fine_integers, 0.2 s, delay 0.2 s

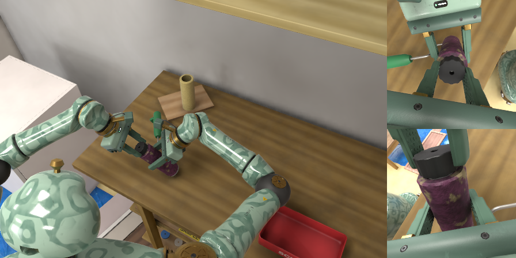R 556 -129 876, 0 73 -68, 100 1 1, 53. L 556 -96 944, 0 -53 -85, -92 32 -20, 38. Base. Camera -103 -260 1778, 65 -1 -76, -8 -99 -6
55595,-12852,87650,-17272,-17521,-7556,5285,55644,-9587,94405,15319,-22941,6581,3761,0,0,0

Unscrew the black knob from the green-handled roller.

55597,-12750,87544,-17234,-17515,-7637,4288,55687,-9619,94452,23039,-12569,3616,2774,-1,-1,-1
